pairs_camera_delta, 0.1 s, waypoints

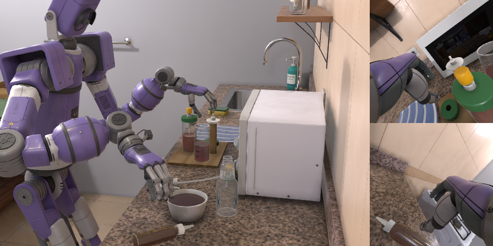R -62 181 1166, 25 97 -4, 53 -17 -83, 66, tips 15 6 125, 21 87 126, 4 88 125, -12 88 122. L 83 -43 1853, 38 91 19, -90 31 31, 38, tips 15 -20 124, 21 -73 125, 4 -73 125, -12 -74 122. Base. Camera 646, -1 -96 -29

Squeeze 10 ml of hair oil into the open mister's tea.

R: position x=-22 y=+67 z=+17 rotation rx=+4.8 ry=+5.1 rz=+5.6 thumb thumb_x=+0 thumb_y=+0 thumb_z=+0 index index_x=+0 index_y=+0 index_z=+0 ring ring_x=+0 ring_y=+0 ring_z=+0 | L: position x=+0 y=+0 z=+0 rotation rx=+0.0 ry=-0.4 rz=-0.9 grip=+1 thumb thumb_x=+0 thumb_y=+0 thumb_z=+0 index index_x=+0 index_y=+0 index_z=+0 middle middle_x=+0 middle_y=-1 middle_z=+0 ring ring_x=+0 ring_y=+0 ring_z=+0 | base forward=+0 left=+0 turn_left=+0.0
